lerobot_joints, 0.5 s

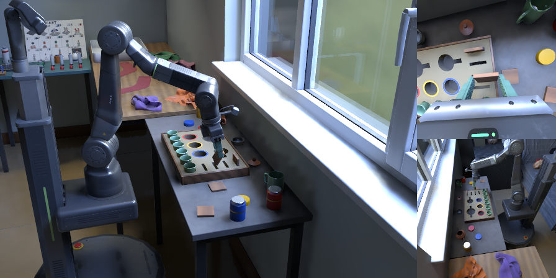R joints 21 19 91 10 59 -20, 472 -189 856, 22 8 -97, -7 -99 -10, 55. Torso joints 253. Base. Camera 4 -1598 1584, 26 87 -42, 96 -29 0
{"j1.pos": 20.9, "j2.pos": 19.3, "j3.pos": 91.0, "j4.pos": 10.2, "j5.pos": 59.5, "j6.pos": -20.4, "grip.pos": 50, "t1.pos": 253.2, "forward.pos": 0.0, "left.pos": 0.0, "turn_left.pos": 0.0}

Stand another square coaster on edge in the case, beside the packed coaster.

{"j1.pos": 18.5, "j2.pos": 17.4, "j3.pos": 98.9, "j4.pos": 21.9, "j5.pos": 37.5, "j6.pos": -29.6, "grip.pos": 41, "t1.pos": 253.3, "forward.pos": 0.0, "left.pos": 0.0, "turn_left.pos": 0.0}
